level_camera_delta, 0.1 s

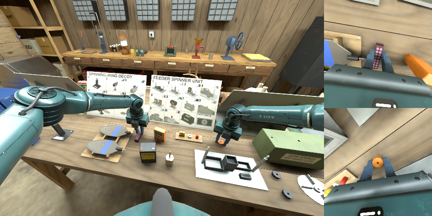R 319 521 382, -1 100 1, 85 1 -53, 31. L -127 508 444, 0 100 1, 97 1 -25, 21. Base. Head 0 37. Camera 1398, 0 61 80, 100 0 0

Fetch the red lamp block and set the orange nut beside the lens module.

R500500500500500500487 L500500500500500500489 B500500500 E501500
